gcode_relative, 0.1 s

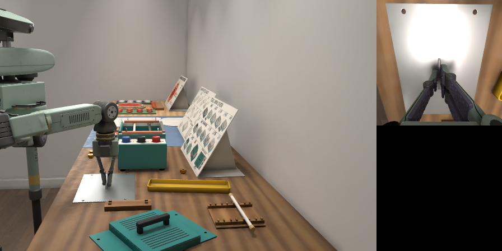R 529 37 26, 1 1 -100, 88 48 1, 6. Base. Camera 1209 -1003 473, -34 92 -20, 94 35 2

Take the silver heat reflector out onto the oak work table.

G91 G1 X0.0 Y-0.1 Z-1.0 A0.0 B0.0 C0.0 S24.0
